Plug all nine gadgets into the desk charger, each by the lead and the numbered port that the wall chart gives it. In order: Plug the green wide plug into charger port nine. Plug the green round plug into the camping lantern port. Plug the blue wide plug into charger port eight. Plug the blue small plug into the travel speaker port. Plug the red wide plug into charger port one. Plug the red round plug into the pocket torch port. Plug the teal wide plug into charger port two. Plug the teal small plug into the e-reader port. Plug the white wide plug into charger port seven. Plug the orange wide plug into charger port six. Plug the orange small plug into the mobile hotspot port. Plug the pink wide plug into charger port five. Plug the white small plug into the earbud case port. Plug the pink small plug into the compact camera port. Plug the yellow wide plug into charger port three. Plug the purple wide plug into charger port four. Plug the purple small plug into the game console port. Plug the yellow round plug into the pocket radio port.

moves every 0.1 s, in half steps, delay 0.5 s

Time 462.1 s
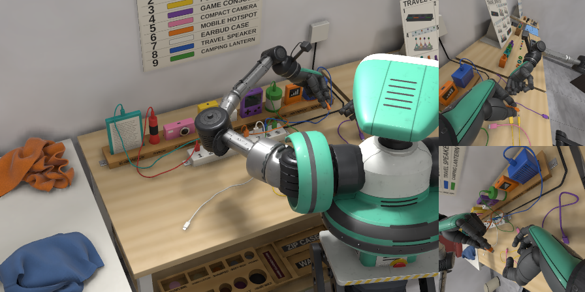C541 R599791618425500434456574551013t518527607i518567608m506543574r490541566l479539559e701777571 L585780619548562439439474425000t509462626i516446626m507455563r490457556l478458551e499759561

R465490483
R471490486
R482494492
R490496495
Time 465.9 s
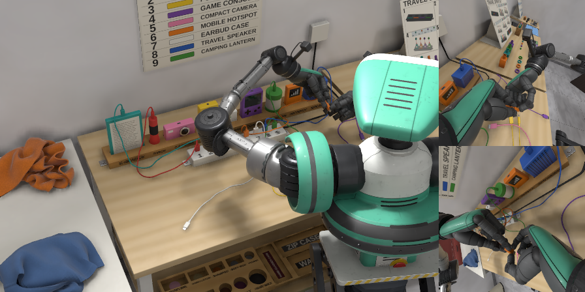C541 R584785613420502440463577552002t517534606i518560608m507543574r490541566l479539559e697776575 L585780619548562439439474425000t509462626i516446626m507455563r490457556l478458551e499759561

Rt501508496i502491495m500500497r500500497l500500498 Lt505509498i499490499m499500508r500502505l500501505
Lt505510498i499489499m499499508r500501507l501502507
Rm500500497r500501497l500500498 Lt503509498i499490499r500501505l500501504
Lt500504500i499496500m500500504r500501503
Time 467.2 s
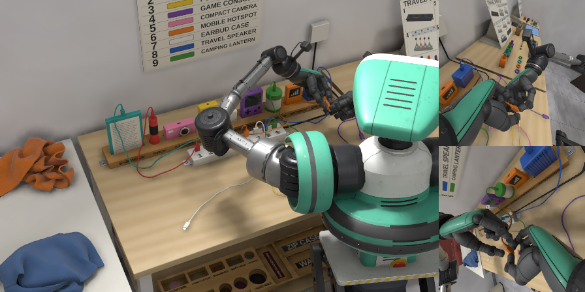C541 R584785613420502440463577552001t518535606i519558608m507544563r490542556l478541551e697776575 L585780619549562439439474425012t515472624i515434625m506457576r490460566l478461559e499759561

hold
Lm500500499
hold
L500500497503502497500
L500500497504506493500
L499500499509514489500
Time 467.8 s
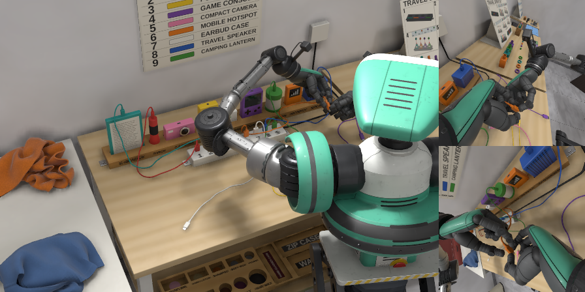C541 R584785613420502440463577552002t518535606i519558608m507545563r489543556l478542551e697776575 L585780619549562439439474425011t515472624i515435625m506457575r490460566l479461559e499759561

L500500500513520482500
L501502499516524477500
L500502500518524475500
L499502499515520481500m500499500
L500500500510514488500
L501500499504508493500e501500501
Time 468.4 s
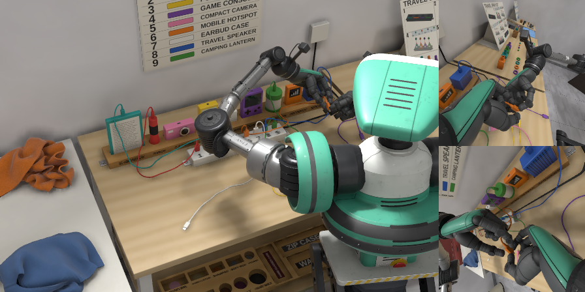C541 R584785613420502440463577552002t518535606i519558608m507545563r489543556l478542551e697776575 L585780619548563439435479427011t515472624i515435625m506457574r490460566l479461559e499760561

Lm500500501
hold
hold
hold
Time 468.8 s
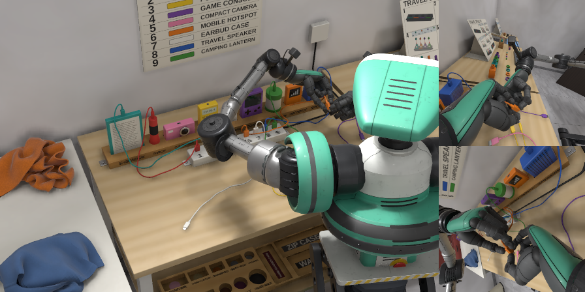C541 R584785613420502440463577552002t518535606i519558608m507545563r489543556l478542551e697776575 L585781619548562438422498437011t515472624i515435625m506456574r490460566l479461559e501765561

L500498497501498504500t500496500i500503500
L500498494503496506500t500495500i500504500
L500498497501498504500
L500498497t500496500i501504500
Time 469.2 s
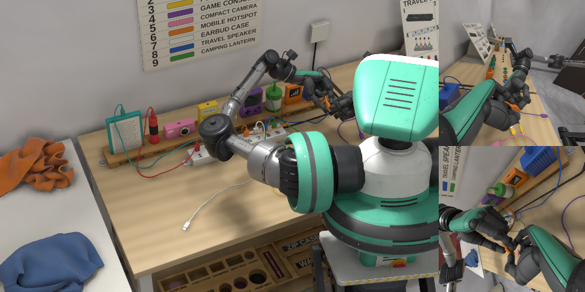C541 R584785613420502440463577552002t518535606i519558608m507545563r489543556l478542551e697776575 L585781619548562438420502440011t515472624i515435625m506456574r490460566l479461559e501765562

Rt501507497i501491494 Lt500496500i501504500
Lt500496500i501504500
L500500500t500496500i500499500
Lt500496500
Lt499496500i499499500
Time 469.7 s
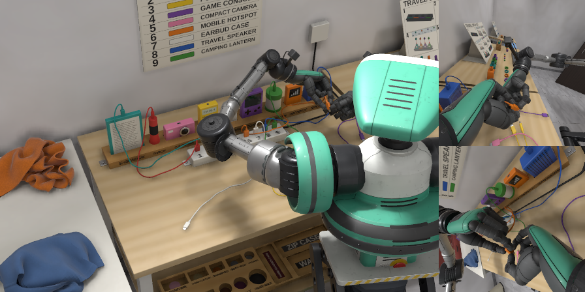C541 R584785613420502440463577552002t517535606i519558608m507545563r489543556l478542551e697776575 L585781618547564439421501439005t515468624i515438625m506456574r490460566l479461559e500764561

Lt500496500
hold
Lt500495498i501506498m500501499
Lt501491497i502511497m500500497r500500497l501499498
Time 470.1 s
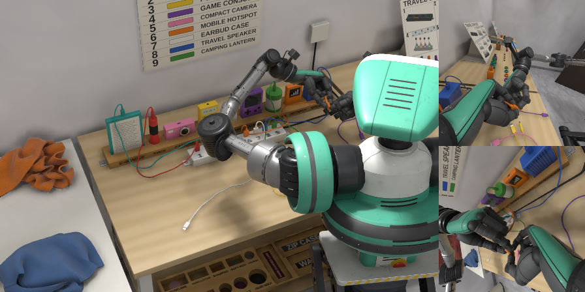C541 R584785613420502440463577552002t517535606i518558608m507545563r489543556l478542551e697776575 L585780618547564439421500439000t515463624i516440626m506456574r490460566l479461559e500764561

Rt501506498i501493496 Lt501490496i502512496
Rt500502499i500498499 Lm500500497r500500497l501500497
Rt500499500i500501500 Lm500500497r500500497l500500498
Lm500500497r500500497l500500498
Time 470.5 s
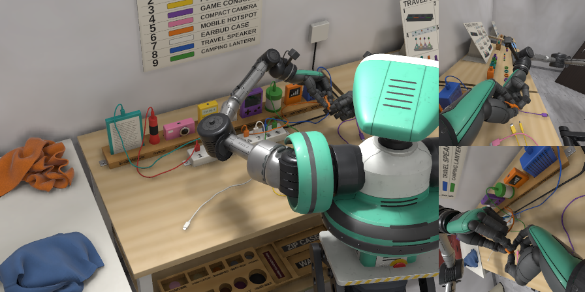C541 R584785613420502440463577552002t517535606i518558608m507545563r489543556l478542551e697776575 L585781618547564439421500439000t515460625i515438626m506456575r490460566l479461559e501764561

Rt500498500i500502500 Lm500500497r500500497l500500498
Rt500497501i500502500
Rt500494501i499506500m500499502r500499501l500499501 Lm500500497r500499497l500499498
Rt500496500m500499505r500498504l500499504
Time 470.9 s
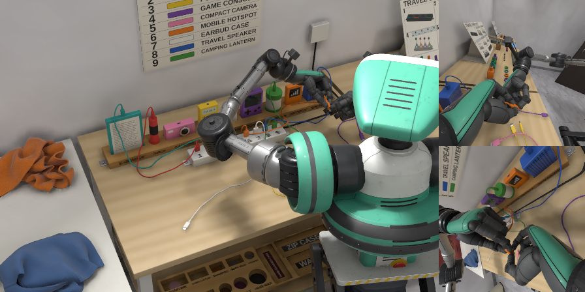C541 R584785613420502440463577552002t517534606i518558608m507545563r489543556l478542551e697776575 L585781618547564439421500439000t515459624i516441625m506456571r490460563l479460557e501764561

Rt500499500m500498507r500499503l500499503 Lm500500497l500499498
Rm500499507r500499507l501499505 Lm500500497r499499498l500499498
Rm500500505l501499504
Rm500501503l501499504
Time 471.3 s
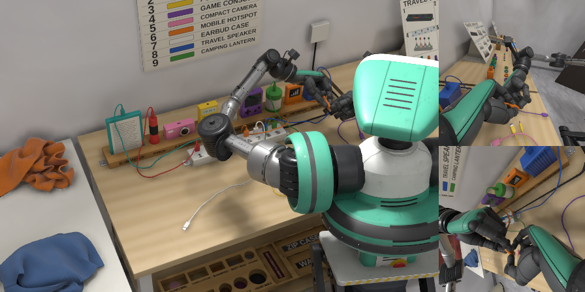C541 R584785613420502440463577552006t517532606i518560608m507545563r489543556l478542551e697776575 L585781618547564439421500439000t515459624i516441625m507456568r490460560l479460555e501764561

Rm500500502r500500502 Lm500499499r500498499
hold
hold
R504502499
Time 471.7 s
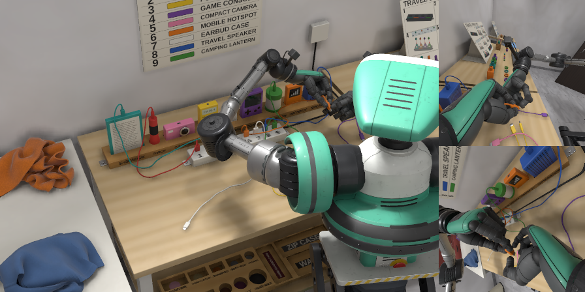C541 R584785613420502440463577552011t517529607i517565608m507543570r490541561l478540555e697776575 L585781618547564439421500439000t515459624i516441625m507456564r490459557l478459552e501764561

R507504499
R514506498e513494493
R520508498
R534512504 L498498504501494504500
R545512510 L495496510503488509500
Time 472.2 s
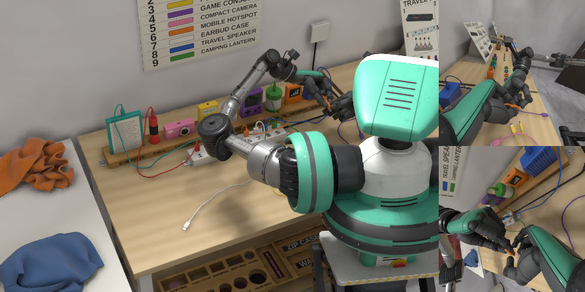C541 R584785613420502440463577552010t517529607i517565608m507543574r490540566l479539559e697776575 L585781618547564439421500439000t515459624i516441625m507454562r490457556l478458551e501764561

R553510519503500500500 L491494519506478516500
R556508525506498500500 L489492526509470522500
R551502526513494499500 L486488535512460527500
R540496523520488498500 L483488540512454530500
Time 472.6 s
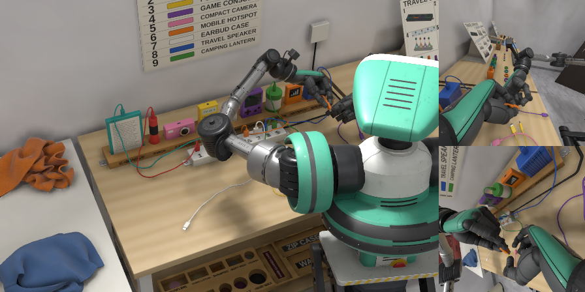C541 R587787613420502440463577552010t517529607i517565608m507543574r490540566l479539559e699775574 L585781618547564439421500439000t515459624i516441625m507454562r490457556l478458551e501764561

R528490518527484497500 L483488543512452533500
R517488512534482496500 L483488543513452534500
R511488509537482496500 L486488543514452533500e501448504
R508488509538482497500 L486488543514450533500
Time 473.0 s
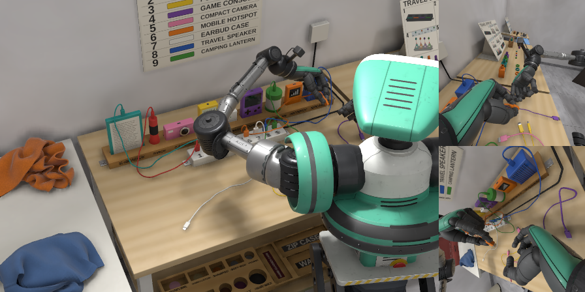C541 R598789617420504440463576554010t517529607i517565608m507543574r490540566l479539559e703775570 L583780623548572450433494426000t515459624i516441625m507454562r490457556l478458551e498761560

R508486509538482497500 L487488545513450534500
R508486506540482496500 L487492545513450534500
R508486506540482496500 L487492545513452534500
R508486506537482496500 L487492545513452534500
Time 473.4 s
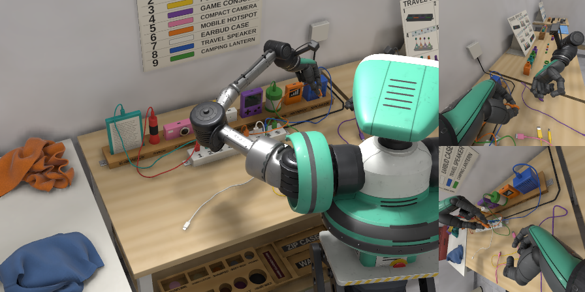C541 R604788620428519434458565564010t517529607i517565608m507543574r490540566l479539559e704774571 L579778633543586473463489408000t515459624i516441625m507454562r490457556l478458551e495752559

R508486506537482496500 L488494546510452534500
R507486504538480497500 L488498549510456532500e564468539
R508488503540480496500e507486502 L484504553509464527500
R508488503538482494500 L478510556508472520500
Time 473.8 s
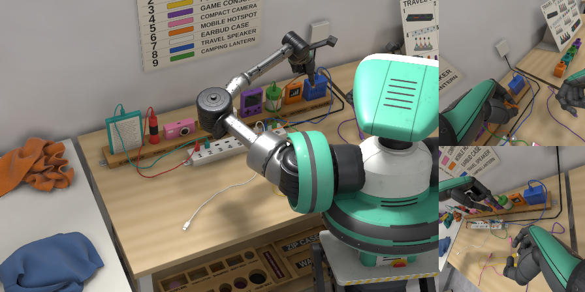C541 R606786622437539433451546574010t517529607i517565608m507543574r490540566l479539559e703771572 L576777643528596494499493400000t515459624i516441625m507454562r490457556l478458551e499743562

R510486505537482496500 L477520554504484513500
R507486504538482497500 L477532549501492507500
R507488504535484497500 L483534538
R506490503530486497500 L489532524
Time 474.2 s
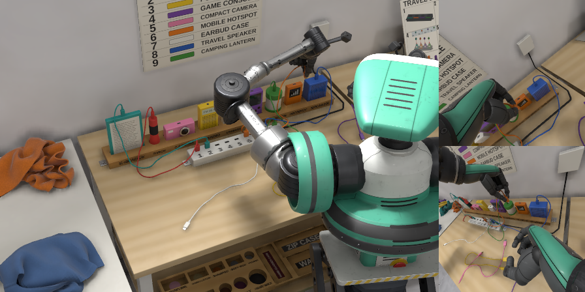C541 R608785623447558438441527576010t517529607i517565608m507543574r490540566l479539559e703770573 L572776654506600507531504405000t515459624i516441625m507454562r490457556l478458551e509737570

R506494500520490498500 L495524510
R503496500513494499500 L500516503
R501498499507496499500 L500508500
hold
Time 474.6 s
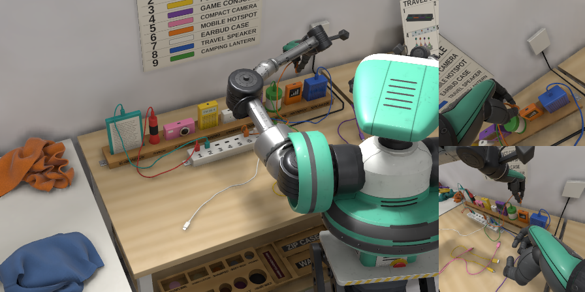C541 R610783625456575451432509573010t517529607i517565608m507543574r490540566l479539559e704768573 L567780664497600509540509409000t515459624i516441625m507454562r490457556l478458551e518737574

hold
hold
L503508500503494506500
L506516500507488510500
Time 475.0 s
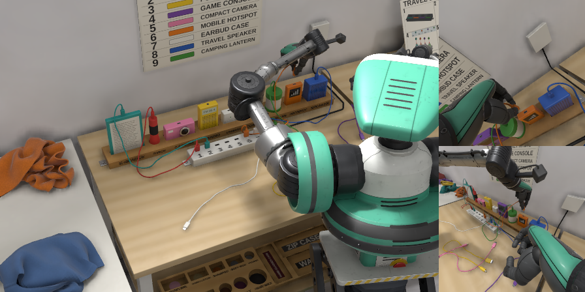C541 R611782626460582459428500569010t517529607i517565608m507543574r490540566l479539559e705767572 L567785667497600509540509409000t515459624i516441625m507454562r490457556l478458551e519740575

L508522500505490509500
L506518500
L500516500
L499512499
hold
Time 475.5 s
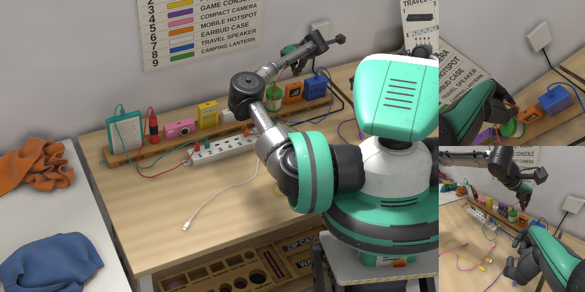C541 R611782625461582459428500569010t517529607i517565608m507543574r490540566l479539559e705767572 L566785667496599510541511409000t515459624i516441625m507454562r490457556l478458551e520740575

hold
hold
hold
hold
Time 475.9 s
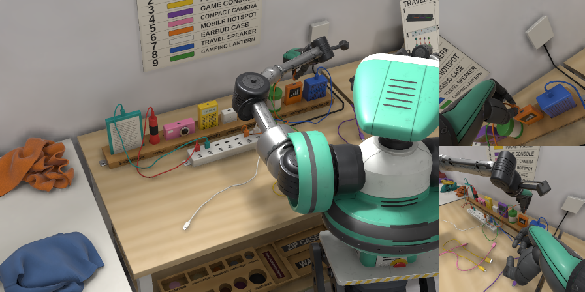C541 R611782626461582459428500569010t517529607i517565608m507543574r490540566l479539559e705767572 L567789667492599512545514412000t515459624i516441625m507454562r490457556l478458551e522742576

L500502500500498503500t501487495i502512496
L503506500501496504500t501486495i502513496
L503508500
L500508500501498501500
R500498500 L500508500500498500500
L501508499500496500500e503498500
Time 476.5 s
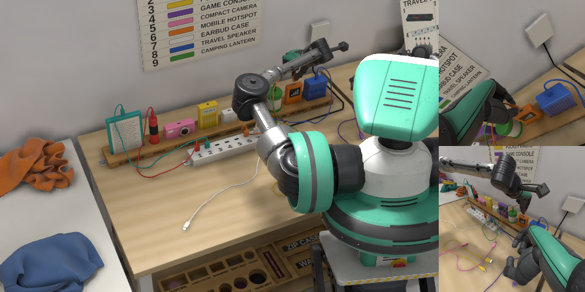C541 R611782625461582459428500569010t517529607i517565608m507543574r490540566l479539559e705767572 L567790667492599512545514412000t515459624i516441625m507454562r490457556l478458551e522742576

L501508499e504496502
L500510500500498500500
L500510500
hold
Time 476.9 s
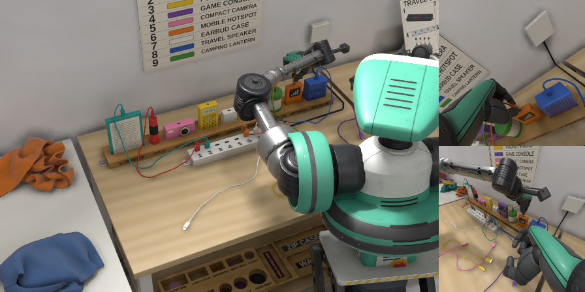C541 R611782625461582459428500569010t517529607i517565608m507543574r490540566l479539559e705767572 L567792667489599512546516413000t515459624i516441625m507455562r490457556l478458551e523743577

hold
L499510501499502499500t502480492i503519492m500500501
L499512501499504499500t503478491i504521491
L497514500499502499500i504522491
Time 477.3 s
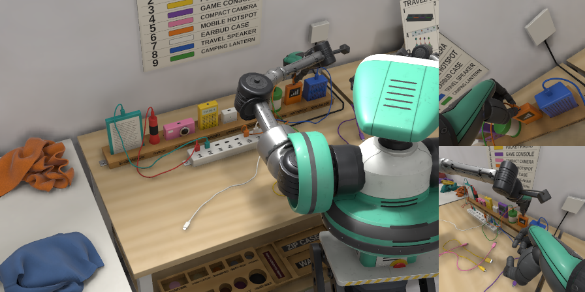C541 R611782625461582459428500569010t517529607i517565608m507543574r490540566l479539559e705767573 L567793667489599513548516414000t515459624i516441625m507455562r490457556l478458551e524742577

L499516499499496499500t503478490
L500520500499494499500
L501520501497494500500
L500520500
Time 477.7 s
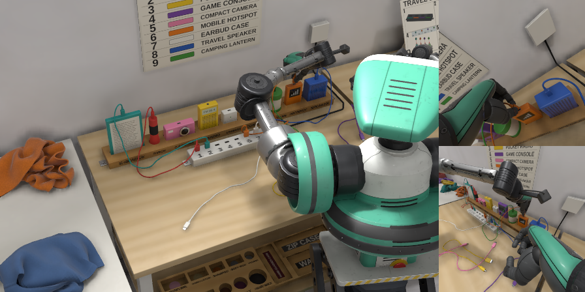C541 R611782625461582459428500569010t517529607i517565608m507543574r490540566l479539559e705767573 L567793667490599513548516414000t515459624i516441625m507455562r490457556l478458551e524742577

hold
hold
hold
L500520500t505477489i501526487
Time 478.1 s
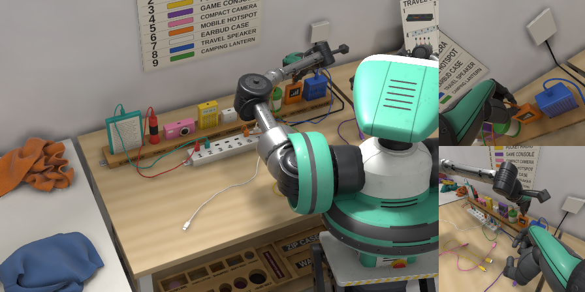C541 R611782625461582459428500569010t517529607i517565608m507543574r490540566l479539559e705767573 L567793667491599513549516414000t514457623i519441626m507454563r490457556l478458551e524743577

L500520500497498500500t505476489i501527487
L499522501t505476488i502528487
L497526500
L497528500
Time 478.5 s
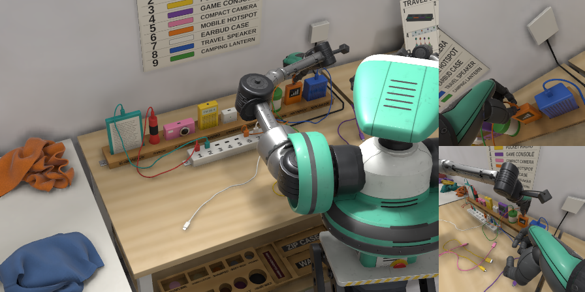C541 R611782625461582459428500569010t517529607i517565608m507543574r490540566l479539559e705767573 L567793667490599513550516415000t513456623i520441626m507454563r490457556l478458551e525743577

L496532498497500500500
L497534500
L496536498
hold
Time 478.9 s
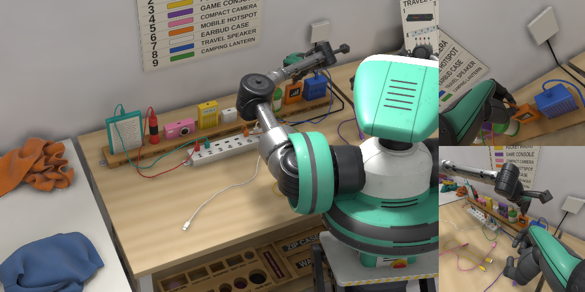C541 R611782625461582459428500569010t517529607i517565608m507543574r490540566l479539559e705767573 L568793667490599513551516416000t512456623i517441625m507454563r490457556l478458551e525743578

hold
hold
L496520501t508476488i505531485
L496510501
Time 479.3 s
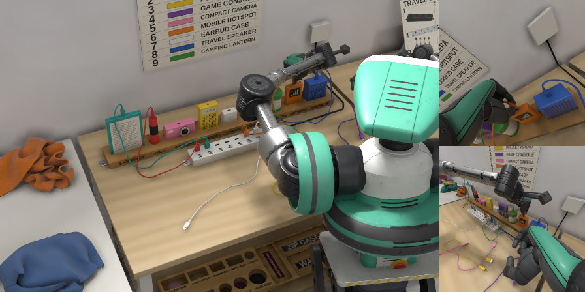C541 R611782625461582459428500569010t517529607i517565608m507543574r490540566l479539559e705767573 L568794667490599514551517416000t511455622i517440626m507454563r490457556l478458551e525743578

L496508501t507475488
L494510500
L496518498t508474487
L496526498
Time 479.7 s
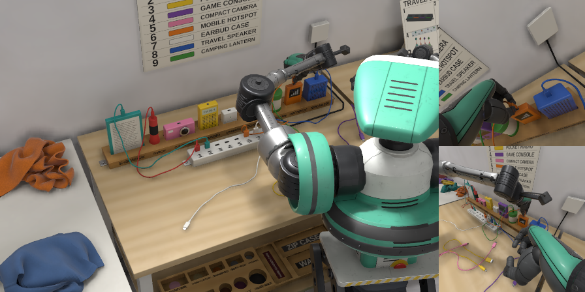C541 R611782625461582459428500569010t517529607i517565608m507543574r490540566l479539559e705767573 L568794667490599514551517416000t511454622i517440626m507454563r490457556l478458551e525744578

L496532498
L494538500
L494538500
L494538500
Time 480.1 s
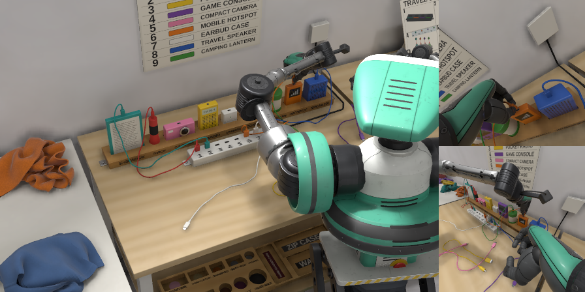C541 R611782625461582459428500569010t517529607i517565608m507543574r490540566l479539559e705767573 L568793667490599513551516416000t511455623i516440626m507454563r490457556l478458551e525743578

hold
hold
L494522500
L494510500
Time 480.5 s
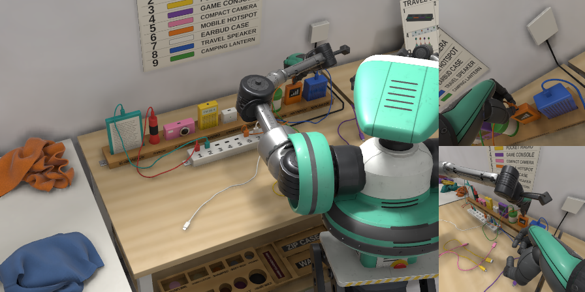C541 R611781625461582459428500569010t517529607i517565608m507543574r490540566l479539559e705767573 L568794667490599514551517416000t510455622i516440626m507454563r490457556l478458551e525744578

L496508501
hold
L496518498e499500499
L496526498e499504499
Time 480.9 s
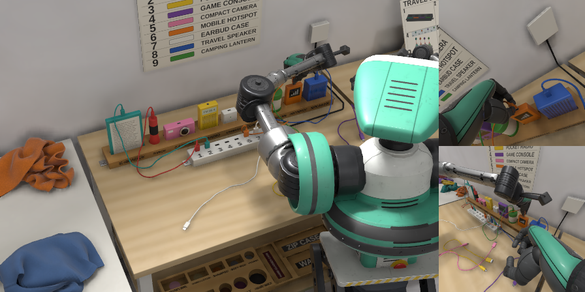C541 R611782625461582459428500569010t517529607i517565608m507543574r490540566l479539559e705767573 L568794667490599514551517416000t510454622i516440626m507454563r490457556l478458551e525744578

L496534498e500510500
L497540500e504514502
L496542501
L494540500
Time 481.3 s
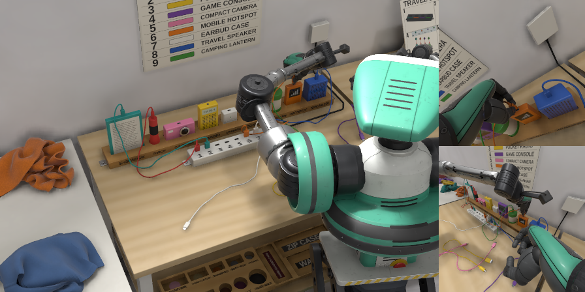C541 R611782625461582459428500569010t517529607i517565608m507543574r490540566l479539559e705767573 L568794667490599513551516416000t510455622i516440626m507454563r490457556l478458551e525744578

hold
hold
hold
L496522498t509478490i505528487
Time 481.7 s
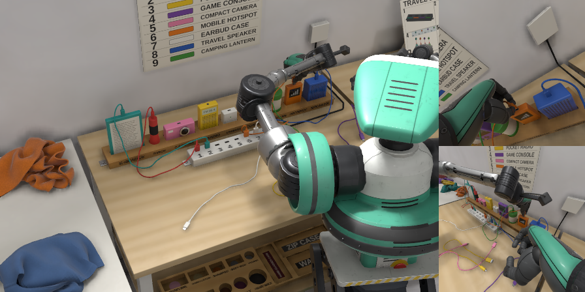C541 R611781625461582459428500569010t517529607i517565608m507543574r490540566l479539559e705767573 L568794667490598514551517416000t510454622i516440626m507454563r490457556l478458551e525743578

L494510500t509483493i504524490
L496510501t508486495i503520492
Lt508488496i503518494
L497510497t508489496i503516494
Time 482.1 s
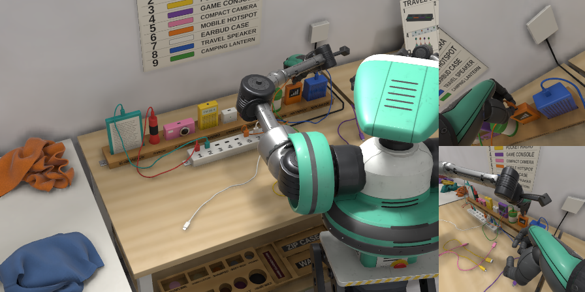C541 R611782625461582459428500569010t517529607i517565608m507543574r490540566l479539559e705767572 L568795667490599514551517416000t509454622i516440626m507454563r490457556l478458551e525744578

Lt507490497i502514495
L497512500t506490497
Lt506491497i501512496
hold
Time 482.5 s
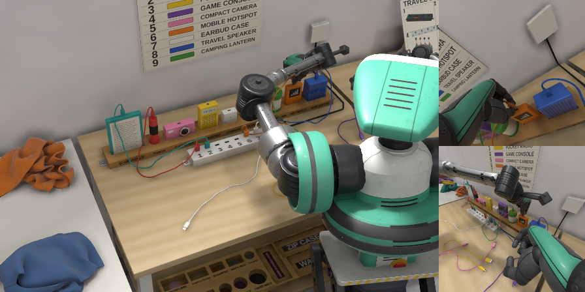C541 R611782625461582459428500569010t517529607i517565608m507543574r490540566l479539559e705767573 L568795667490599513551516416000t509455622i516440626m507454563r490457556l478458551e525743578

hold
Li501511496
Lt505491497
hold
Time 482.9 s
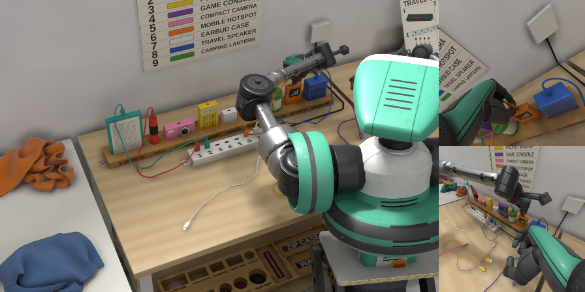C541 R611782625461582459428500569010t517529607i517565608m507543574r490540566l479539559e705767573 L567795667490599513551516416000t510457623i516441625m507454563r490457556l478458551e525743578

hold
hold
hold
hold
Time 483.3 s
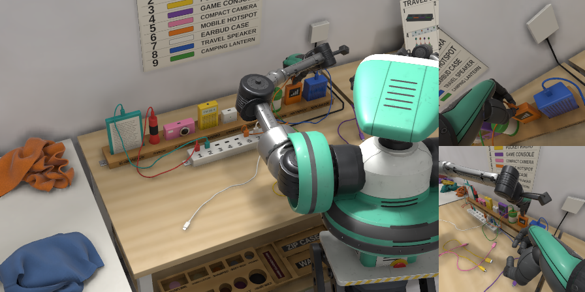C541 R611782625461582459428500569010t517529607i517565608m507543574r490540566l479539559e705767573 L567795667490599513551516416000t510458623i516441625m507454563r490457556l478458551e525743578

hold
hold
hold
Li502510497
